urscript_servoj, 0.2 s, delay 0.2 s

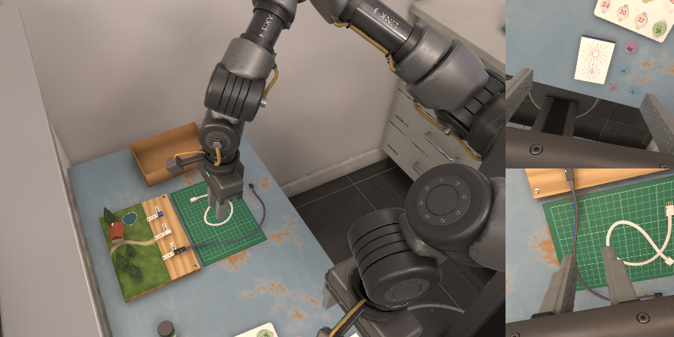R joints -40 133 18 113 -46 12 144, 483 -451 100, 13 -1 -99, -3 -100 0, 27. L joints 138 -13 -122 92 -43 45 -159, 451 -71 222, 0 0 -100, 0 -100 0, 110. Torso joints 643. Camera 677 57 807, -32 -59 -74, -87 50 -1
servoj([-0.7027, 2.3134, 0.3216, 1.9672, -0.8097, 0.2061, 2.5177]) # right
rq_move(192) # right
servoj([2.4050, -0.2338, -2.1245, 1.6037, -0.7455, 0.7801, -2.7694]) # left
rq_move(0) # left
set_torso([0.643])

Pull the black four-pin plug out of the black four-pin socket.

servoj([-0.9383, 2.3879, 0.3961, 1.7660, -0.6816, 0.1536, 2.5134]) # right
servoj([2.4049, -0.2331, -2.1241, 1.6046, -0.7453, 0.7802, -2.7689]) # left
